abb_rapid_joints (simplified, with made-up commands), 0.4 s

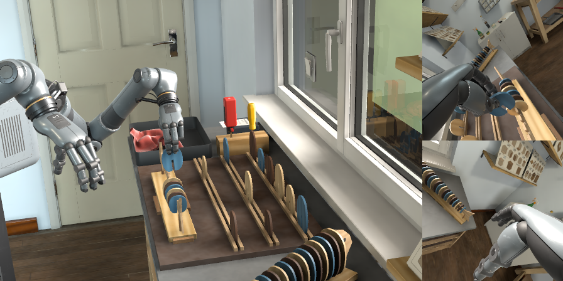R joints 80 61 -42 90 -111 92 -139, 605 -134 1209, 0 0 -100, 100 0 0, 96, tips 17 -13 122, 29 106 123, 6 107 125, -18 107 121. L joints -19 38 50 133 90 -97 -32, 356 431 1029, 13 -7 -99, -76 64 -14, 0, tips 17 -40 123, 24 -57 124, 6 -55 125, -14 -42 56. Torso joints 662. Base. Camera 1608 -946 1727, -58 73 -34, 79 61 -5
T_ROB_R: MoveAbsJ [80.0,61.0,-41.9,90.2,-111.0,91.9,-139.0], v10, fine, tool0;
T_ROB_R: g_MoveTo 96.0;
T_ROB_R: Set_thumb [16.8,-12.7,121.9];
T_ROB_R: Set_index [29.1,106.0,123.5];
T_ROB_R: Set_middle [5.6,107.0,124.6];
T_ROB_R: Set_ring [-18.0,106.8,121.1];
T_ROB_L: MoveAbsJ [-19.1,38.4,50.3,133.3,90.2,-97.1,-32.3], v10, fine, tool0;
T_ROB_L: g_MoveTo 0.0;
T_ROB_L: Set_thumb [16.5,-40.0,123.2];
T_ROB_L: Set_index [24.4,-56.8,124.4];
T_ROB_L: Set_middle [5.6,-54.7,124.6];
T_ROB_L: Set_ring [-13.5,-42.3,56.4];
Set_torso [662.2];
Set_base [0.0,0.0,0.0];

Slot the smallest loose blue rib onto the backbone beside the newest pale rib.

T_ROB_R: MoveAbsJ [80.0,61.1,-41.9,90.2,-111.0,91.9,-139.0], v10, fine, tool0;
T_ROB_L: MoveAbsJ [-20.3,36.6,48.1,132.1,91.0,-97.3,-38.4], v80, fine, tool0;
T_ROB_L: g_MoveTo 0.4;
T_ROB_L: Set_thumb [22.9,-77.1,101.7];
T_ROB_L: Set_index [22.4,-38.0,115.7];
T_ROB_L: Set_middle [5.6,-36.0,113.6];
T_ROB_L: Set_ring [-13.4,-42.3,56.3];
